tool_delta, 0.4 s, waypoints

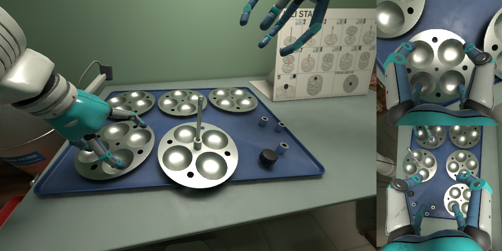R 148 32 298, -56 82 -8, 46 39 80, 84, tips 0 -49 124, 49 0 123, 0 49 123, -49 0 123. L -164 212 199, 15 93 35, 91 -27 31, 116, tips 0 63 123, 63 0 123, 0 -66 123, -71 0 121. Base. Head -6 42. Camera 258, 0 67 74, 100 0 0

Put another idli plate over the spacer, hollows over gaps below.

R528468580501488484501t500500500i500500500m500500500r500500500 L502494481494500508498t500501500i500500500m500501500r506500502 B500500500
